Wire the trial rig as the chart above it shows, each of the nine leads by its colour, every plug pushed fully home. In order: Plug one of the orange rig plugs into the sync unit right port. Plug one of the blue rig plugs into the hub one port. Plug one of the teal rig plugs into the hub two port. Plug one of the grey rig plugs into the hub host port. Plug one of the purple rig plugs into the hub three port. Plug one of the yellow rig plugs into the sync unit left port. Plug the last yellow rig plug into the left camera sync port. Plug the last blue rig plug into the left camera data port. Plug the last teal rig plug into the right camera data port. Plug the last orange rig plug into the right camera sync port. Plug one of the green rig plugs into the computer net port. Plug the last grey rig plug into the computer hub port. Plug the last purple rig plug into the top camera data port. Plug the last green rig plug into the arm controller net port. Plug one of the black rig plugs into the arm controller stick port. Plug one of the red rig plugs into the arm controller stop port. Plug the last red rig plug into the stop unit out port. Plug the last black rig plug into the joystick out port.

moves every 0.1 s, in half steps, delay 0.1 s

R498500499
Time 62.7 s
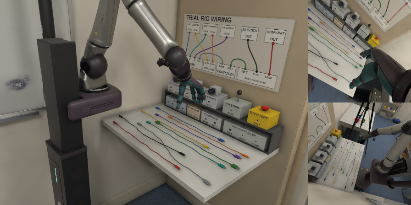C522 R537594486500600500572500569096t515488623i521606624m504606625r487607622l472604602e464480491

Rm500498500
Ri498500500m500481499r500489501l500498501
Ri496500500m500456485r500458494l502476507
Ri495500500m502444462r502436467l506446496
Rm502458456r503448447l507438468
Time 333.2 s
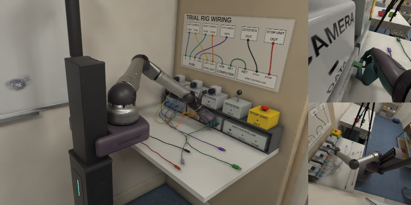C522 R593664577537587531563500423004t516534606i518561609m506545563r490544555l478542551e482572569

hold
R507498507
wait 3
R508498510
R510498510
hold
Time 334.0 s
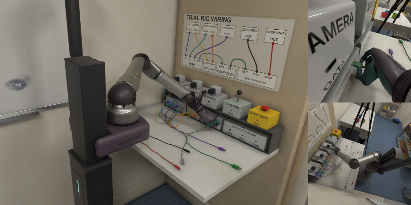C522 R593664577536588532567500425004t516534606i518561609m506545563r490544555l478542551e482570568

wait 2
R507500507
R504500503t503518490i504482489
R500500498t501507497i501493497
R497500495t500499500i500501500
Rt500497500i500503500
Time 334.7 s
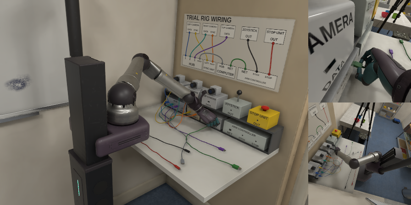C522 R593664577536587533567500426005t516533606i518561609m506545563r490544555l478542551e482570568

R497500495t500495500i500505500
hold
R497496493t500498500i499503500m500499502r500499501l500499501
R492488490t501500500m500499505r500497503l501498505
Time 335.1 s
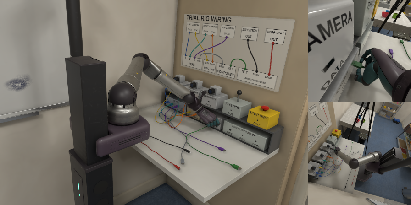C522 R593665577536587533567500426012t516529606i518565609m506545563r490544555l478542551e482570568

R485478485t501500500i500500499m500500506r500499505l501499503
R472466474500504500500m500500506r500497505l501498505
R462458464500508500500m500500506r500499507l500500503
R451452448500520500500m500499505r500499505
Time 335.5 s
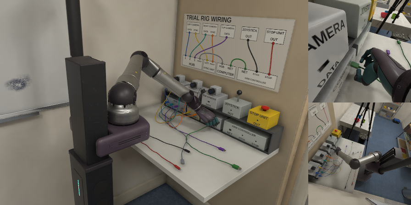C522 R590661575536587533567500426012t517528606i518566608m506545570r490540561l478540556e480567568

R443452438500530500500l500500502
R455464446500528500500r500500502
hold
Rl501500501
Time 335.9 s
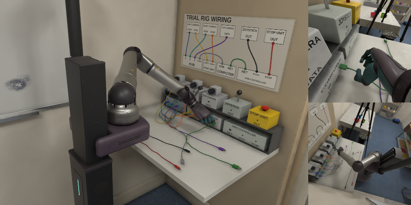C522 R582654566540587528556500417011t517528606i518566608m506544574r490540565l478540558e471562567

hold
R499498496
Rl500499501
hold
Re511484494
Re523470488
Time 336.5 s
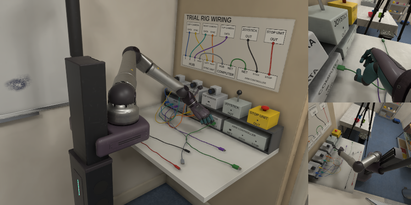C522 R582654565541587527555500416011t517528606i518566608m506544574r490540566l479539560e470561567

Re534460484
Re536456481
Re539458479
Re541458478
